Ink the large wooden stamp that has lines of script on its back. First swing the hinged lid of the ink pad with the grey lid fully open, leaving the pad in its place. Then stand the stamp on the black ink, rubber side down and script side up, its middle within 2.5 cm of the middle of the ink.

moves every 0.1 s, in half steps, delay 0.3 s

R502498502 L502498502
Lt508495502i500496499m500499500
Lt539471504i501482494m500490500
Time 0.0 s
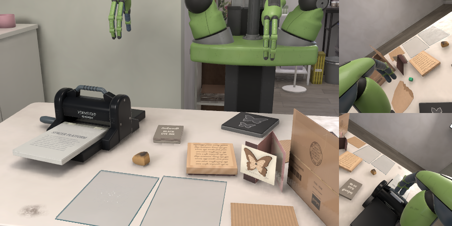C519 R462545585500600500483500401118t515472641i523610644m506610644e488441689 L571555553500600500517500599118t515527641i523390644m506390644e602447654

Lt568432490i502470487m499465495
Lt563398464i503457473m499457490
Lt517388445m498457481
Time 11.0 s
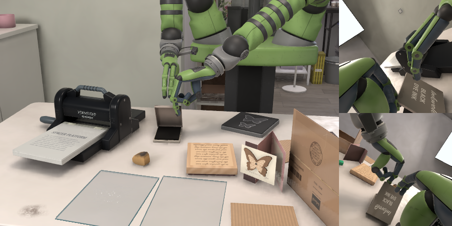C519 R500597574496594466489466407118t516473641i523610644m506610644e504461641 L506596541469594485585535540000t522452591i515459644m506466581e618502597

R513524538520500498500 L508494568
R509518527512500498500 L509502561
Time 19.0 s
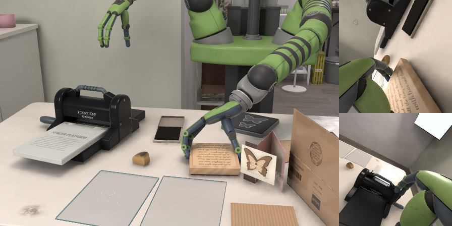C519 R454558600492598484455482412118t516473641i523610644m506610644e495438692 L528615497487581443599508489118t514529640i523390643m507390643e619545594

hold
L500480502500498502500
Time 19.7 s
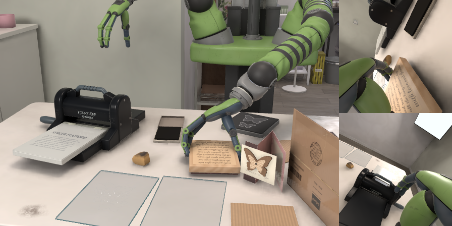C519 R454558600492598484455482412118t516473641i523610644m506610644e495438692 L528610497488582443599508490118t516526641i523388643m507388643e621540593

L449484580500484500500
L453492577500482500500
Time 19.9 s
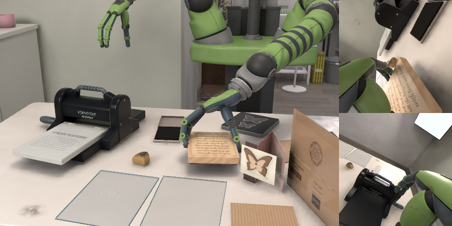C519 R454558600492598484455482412118t516473641i523610644m506610644e495438692 L526605500489582443599508492118t516526641i523388643m507388643e622534592

L456494575500484500500t499474505
L454492573500484500500
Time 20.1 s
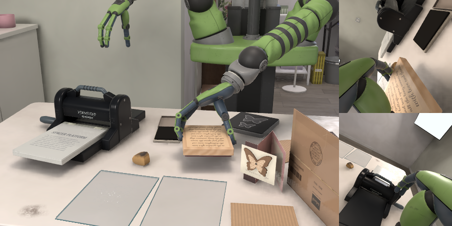C519 R454558600492598484455482412118t516473641i523610644m506610644e495438692 L521603507492581443600508496118t516526641i523388643m506388643e619524593

L456490573500484502500
L454490575500484500500t498476505
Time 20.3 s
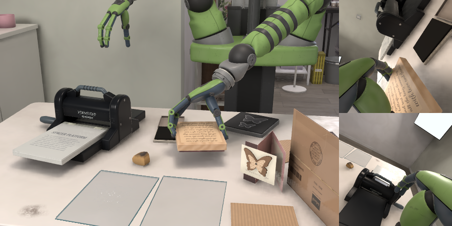C519 R454558600492598484455482412118t516473641i523610644m506610644e495438692 L517603513495581442600508501118t517526642i523388643m506388643e611514597

L449490582500482500500
L444494587500480498500t497477505i498534503m500522501
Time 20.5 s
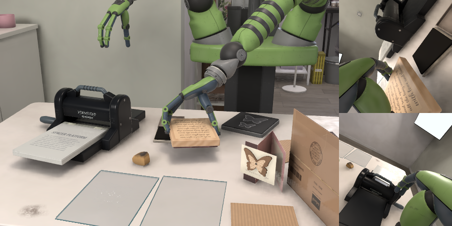C519 R454558600492598484455482412118t516473641i523610644m506610644e495438692 L513603519497582442600508506118t517524642i523386642m506386643e600506603

L446500583500482500500
L454508573
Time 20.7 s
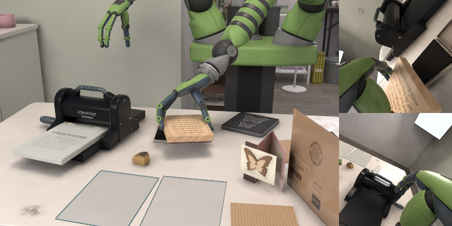C519 R454558600492598484455482412118t516473641i523610644m506610644e495438692 L509603526499582443599508511118t516524642i523386642m506386643e589500612

L460520562498492500500i498535503
L469526552
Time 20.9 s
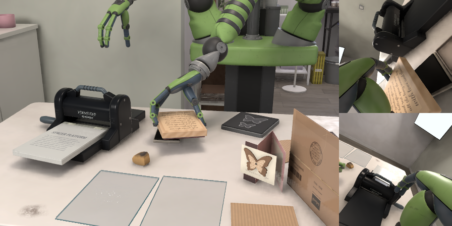C519 R454558600492598484455482412118t516473641i523610644m506610644e495438692 L504602533503582443598508516118t515525642i523387642m507387643e578498622

L478518536
L493506517500498498500
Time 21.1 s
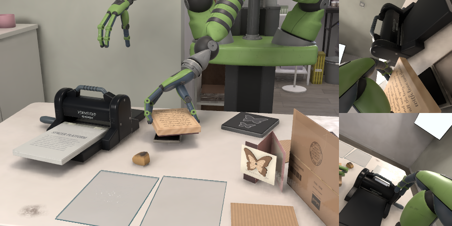C519 R454558600492598484455482412118t516473641i523610644m506610644e495438692 L501604539504582443598509519118t515525642i523387642m507387643e572499629

hold
hold
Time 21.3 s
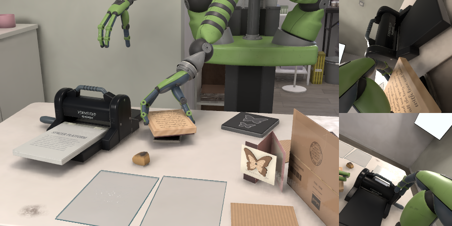C519 R454558600492598484455482412118t516473641i523610644m506610644e495438692 L498606542505582442598508520118t515525642i523387643m507387643e568501634

hold
L502508502
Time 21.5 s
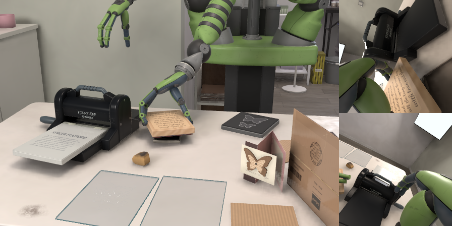C519 R454558600492598484455482412118t516473641i523610644m506610644e495438692 L498607543506582443598508520118t515525642i523387643m507387643e567501634

L502518502
L502524502t499477505
L502518502
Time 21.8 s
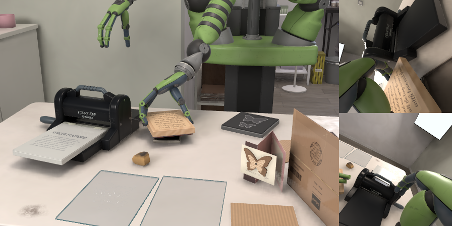C519 R454558600492598484455482412118t516473641i523610644m506610644e495438692 L498607543506582443598508520118t515525642i523387643m507387643e567501634

L502510502
hold
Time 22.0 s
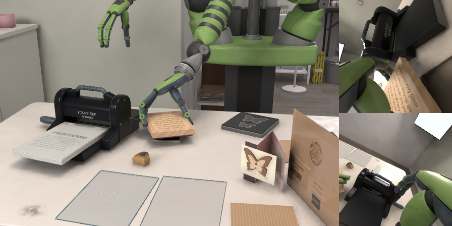C519 R454558600492598484455482412118t516473641i523610644m506610644e495438692 L498609543506582443598507521118t515525642i523387643m507387643e567503634

hold
L502500502t499485504i499526503m499516501
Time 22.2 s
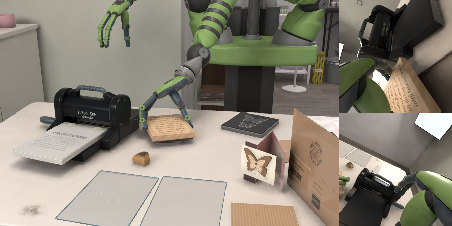C519 R454558600492598484455482412118t516473641i523610644m506610644e495438692 L498611543506582443598507521118t515525642i523387643m507387643e566504634

Lt500495502i500509502m500505501
Lt500501500i500499500m500499500
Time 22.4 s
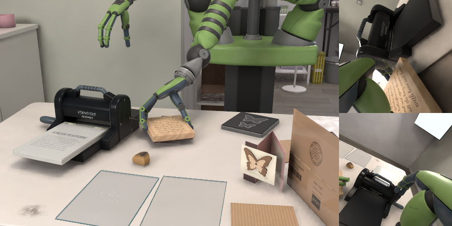C519 R454558600492598484455482412118t516473641i523610644m506610644e495438692 L498611543506582442598507520118t514527641i523387643m507387643e566504634

L502500502i500498499m500498499
Lt501498501i500497498m500498498
Li500498498m500498498
Lt501503499i500495497m500495497
Lt502512493i499490493m500490492
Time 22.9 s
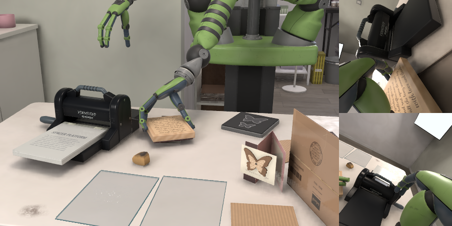C519 R454558600492598484455482412118t516473641i523610644m506610644e495438692 L498611543506582443598507521118t514529640i524385642m507385642e566505634

Lt502514492i499493495m499492494
Li500498498m499498498
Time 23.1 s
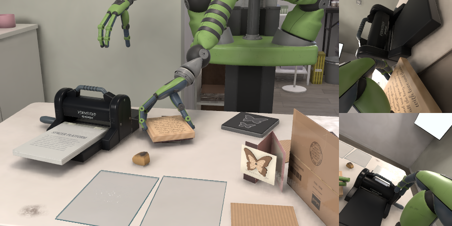C519 R454558600492598484455482412118t516473641i523610644m506610644e495438692 L498611543506582443598507521118t514529640i524383640m507384641e566505634

Lt499504497i500503502m499502502
Lt499498501m500503502
